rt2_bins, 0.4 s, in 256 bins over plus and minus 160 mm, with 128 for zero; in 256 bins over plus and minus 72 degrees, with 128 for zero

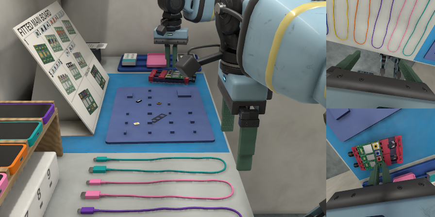R 464 -480 52, -1 0 -100, 98 -21 -1, 10. L 404 226 142, 0 0 -100, 0 -100 0, 110. Base. Camera 537 722 426, -3 -91 -41, -100 4 0

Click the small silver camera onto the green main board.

0 128 128 126 128 128 128 255 128 128 128 128 128 128 0 128 128 128
